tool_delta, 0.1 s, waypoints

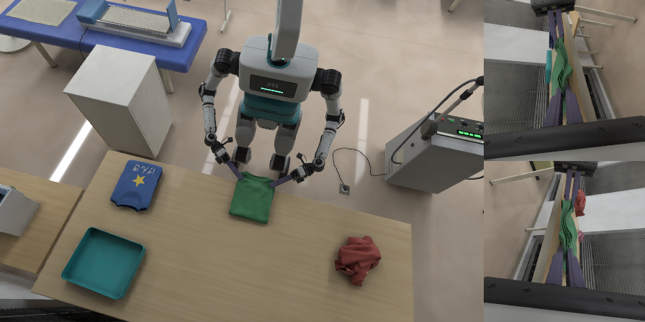R 24 1302 571, 62 19 -76, -8 -95 -30, 7. L 186 1303 530, -91 19 -37, 7 95 29, 7. Base. Camera 2100, 2 89 46, 100 -2 0

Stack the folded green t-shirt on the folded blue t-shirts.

R499521499506500507499 L499480499494500492499
